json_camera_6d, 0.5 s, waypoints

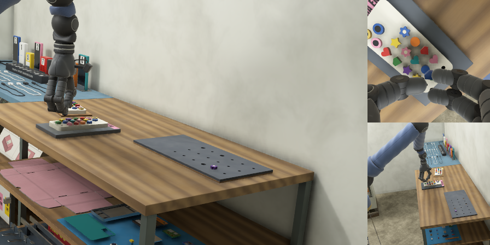R -367 -33 1646, -9 97 23, -20 21 -96, 4, tips 0 -15 159, 15 13 161, -15 10 159. Base. Camera 429, 9 -97 -22
{"arm": {"position": [-0.367, -0.033, 1.646], "rotation": [0.976, 0.128, -0.174, -0.198, 0.210, -0.957], "gripper": 0.004, "thumb": [0.000, -0.015, 0.159], "index": [0.015, 0.013, 0.161], "middle": [-0.015, 0.010, 0.159]}, "base": [0.000, 0.000, 0.000]}

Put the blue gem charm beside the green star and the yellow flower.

{"arm": {"position": [-0.400, -0.020, 1.660], "rotation": [0.985, 0.121, -0.124, -0.148, 0.216, -0.965], "gripper": 0.000, "thumb": [0.000, -0.013, 0.158], "index": [0.015, 0.011, 0.160], "middle": [-0.015, 0.010, 0.159]}, "base": [0.000, 0.000, 0.000]}
